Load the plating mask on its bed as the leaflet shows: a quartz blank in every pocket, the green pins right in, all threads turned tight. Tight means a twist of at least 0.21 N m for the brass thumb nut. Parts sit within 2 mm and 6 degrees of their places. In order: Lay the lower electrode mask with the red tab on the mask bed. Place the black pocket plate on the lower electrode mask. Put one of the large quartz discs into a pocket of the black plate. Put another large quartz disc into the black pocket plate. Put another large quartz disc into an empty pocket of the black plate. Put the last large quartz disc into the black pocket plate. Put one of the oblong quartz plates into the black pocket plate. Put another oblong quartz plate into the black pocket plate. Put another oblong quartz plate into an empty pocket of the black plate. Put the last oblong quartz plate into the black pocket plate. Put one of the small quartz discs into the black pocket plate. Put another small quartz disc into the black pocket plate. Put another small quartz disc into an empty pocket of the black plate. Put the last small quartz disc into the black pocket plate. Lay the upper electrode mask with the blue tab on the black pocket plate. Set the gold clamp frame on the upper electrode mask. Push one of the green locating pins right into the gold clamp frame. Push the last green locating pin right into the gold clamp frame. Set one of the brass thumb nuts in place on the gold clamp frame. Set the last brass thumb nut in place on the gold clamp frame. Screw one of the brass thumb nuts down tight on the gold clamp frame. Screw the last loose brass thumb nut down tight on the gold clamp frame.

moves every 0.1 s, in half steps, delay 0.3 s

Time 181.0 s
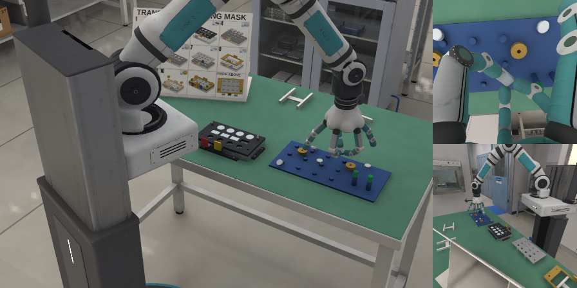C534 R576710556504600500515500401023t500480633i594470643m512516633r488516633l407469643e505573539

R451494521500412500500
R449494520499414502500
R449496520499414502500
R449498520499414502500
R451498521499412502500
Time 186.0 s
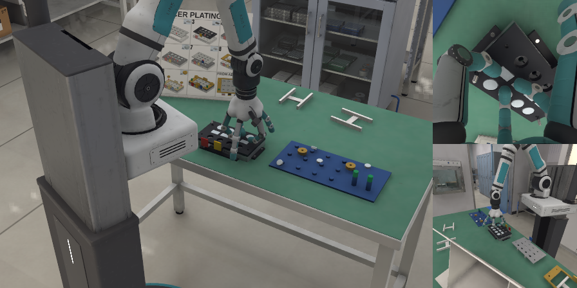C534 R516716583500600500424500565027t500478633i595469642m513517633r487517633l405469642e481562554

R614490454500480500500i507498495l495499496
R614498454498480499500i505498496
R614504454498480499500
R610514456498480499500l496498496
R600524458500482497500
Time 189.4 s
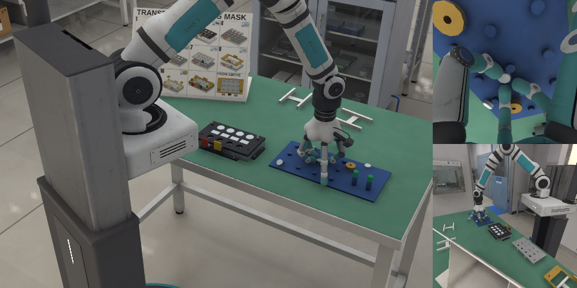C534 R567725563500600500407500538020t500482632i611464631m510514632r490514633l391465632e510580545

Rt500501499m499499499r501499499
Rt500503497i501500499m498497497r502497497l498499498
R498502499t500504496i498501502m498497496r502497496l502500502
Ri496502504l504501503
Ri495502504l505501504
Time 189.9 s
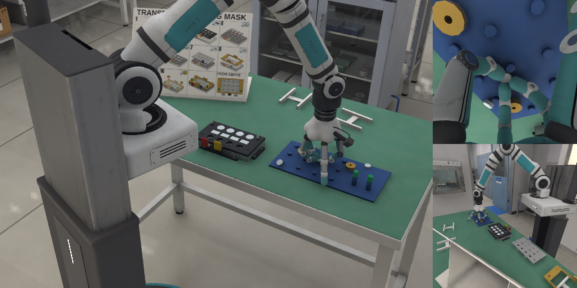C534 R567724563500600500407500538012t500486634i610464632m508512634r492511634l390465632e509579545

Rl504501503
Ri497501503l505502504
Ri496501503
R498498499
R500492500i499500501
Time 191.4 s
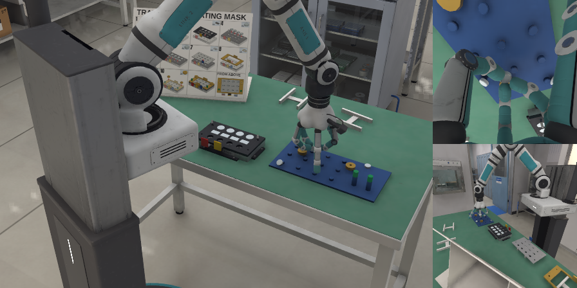C534 R557714567500600500407500538012t500486633i602467639m509512633r492511633l399467639e497568545

R388494537
R388498537
R387500539
R387504539
R388508537
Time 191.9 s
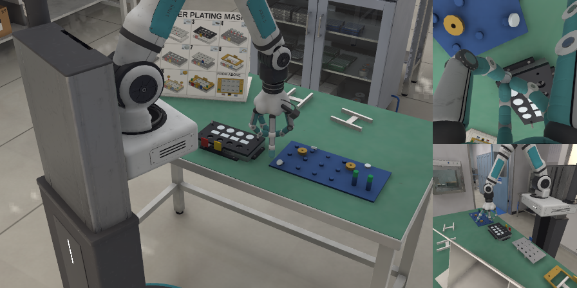C534 R526710578501600500407501538012t500486633i602467639m509512633r492511633l399468639e481559549

R392514535
R401520532
R430528522
R461530512
R485520506
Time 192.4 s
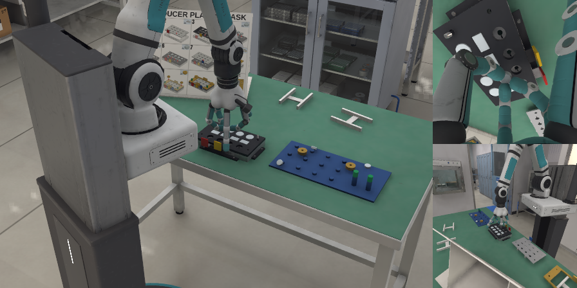C534 R496712589501600499407501538012t500486633i602467639m509512633r492511633l399468639e468557556

hold
hold
hold
hold
hold
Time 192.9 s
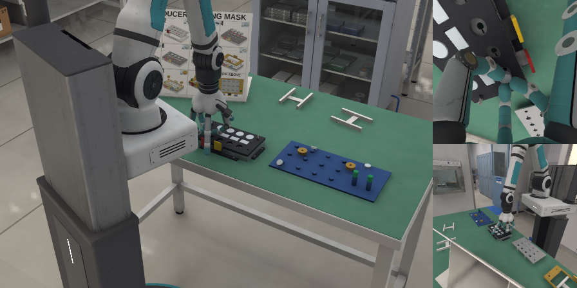C534 R488718591500600500407500538012t500486633i602467639m509512633r492511633l399468639e469560561

hold
R501498496
hold
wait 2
R500508500
R503518500
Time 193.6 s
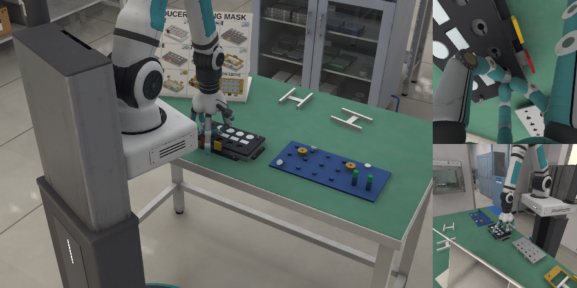C534 R488717591500600500407500538012t500486633i602467639m509512633r492511633l399468639e469560560

R501514498
hold
hold
R500498497
hold
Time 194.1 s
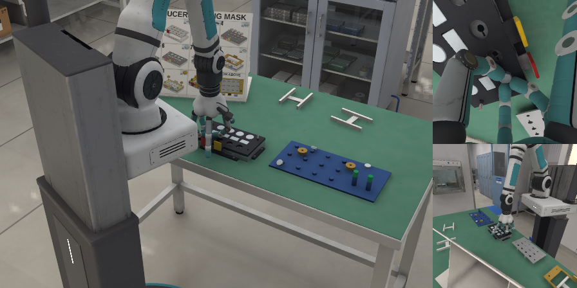C534 R489720592500600500407500538012t500486633i602467639m509512633r492511633l399468639e470561563

Rt500502499m498499499r501498499
R500496497t500501500m500499500r500499500
Rt500499500m500501500r500501500
R500496497m501501500r499501500
R505488497t500498500r499502500
R514472493500502500500t500495500i505498496m503503500r497504500l495498496
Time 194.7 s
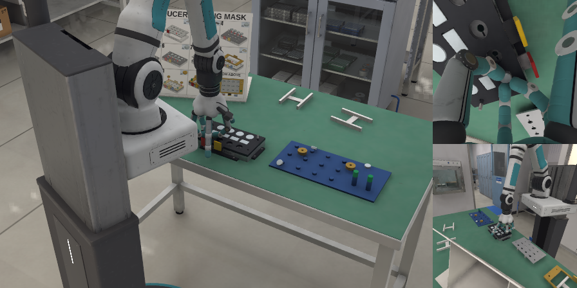C534 R489720591500600500407500538012t500486633i602467639m509512633r492511633l399468639e470561563

R540464484500508500500i506498495m502503500l493497494
R577466473500516500500i508497493l493497494
R605474465500522500500i506498494l492498493
R617482463500524500500i507498494l494498495
R621488461500524500500i506498494
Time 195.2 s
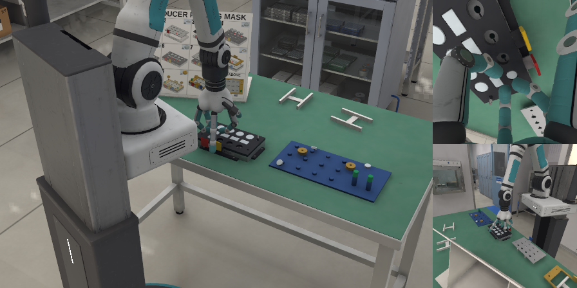C534 R498713588500600500410500543022t500481633i606465635m511515633r489515633l394465635e471558555

R623490459500524497500i504499496
R623494459500526497500i503499497
R621496461498526499500i502499498
R623498459498524499500
R623500459498524499500i504499496
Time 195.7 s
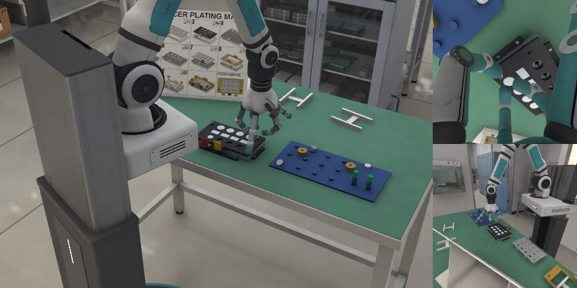C534 R531710578500600501422499563022t500481633i609464633m511515633r489516633l387463629e485561549

R620502459498524499500
R620504459500524497500
R621506461501524498500i503499497
R620508462501526498500
R617514463498524499500
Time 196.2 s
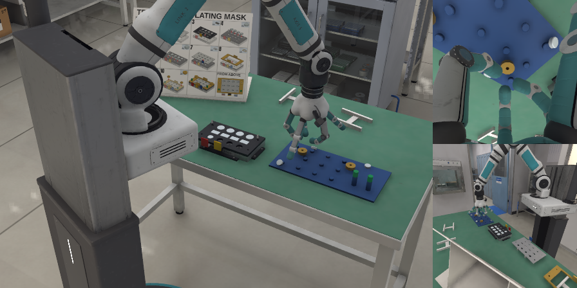C534 R564711568500600500439500579022t500481633i610464632m511515633r489516633l388463630e501571544

R613520461498524499500
R595526467500520497500i504499496
R565530479500514497500
R536524488
R511512496501502498500
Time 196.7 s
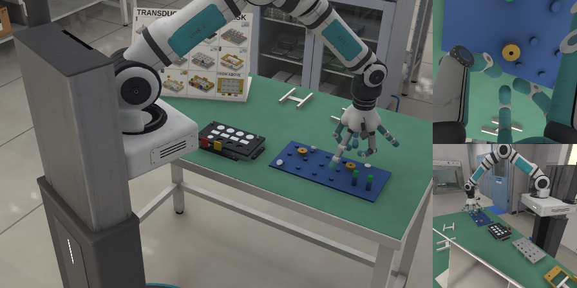C534 R595716558499600500458500591022t500481633i610464632m511515633r489516633l388463630e518589540

R500500500
hold
hold
hold
hold
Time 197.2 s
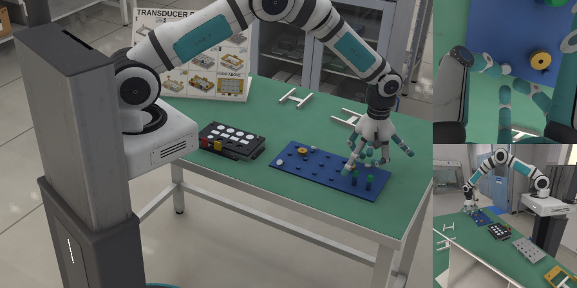C534 R600719556500600501461499592022t500481633i611464631m511515633r489516633l388463630e521594539

R497498500
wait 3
R498510499
R497522497
R497524497
R498518499
R497510500
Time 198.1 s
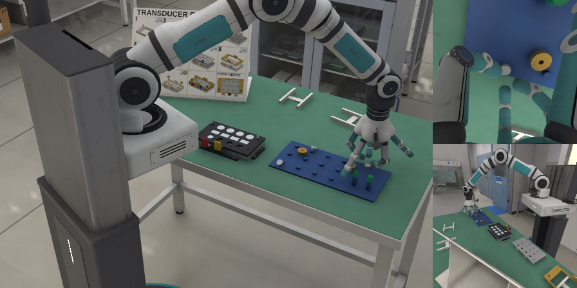C534 R600722556500600500461499592022t500481633i611464631m511515633r489516633l388463630e522595540

hold
hold
R498498499
Rt500502500i502499498m499498500r501498500
Rt500506500m497495500r503495500
hold
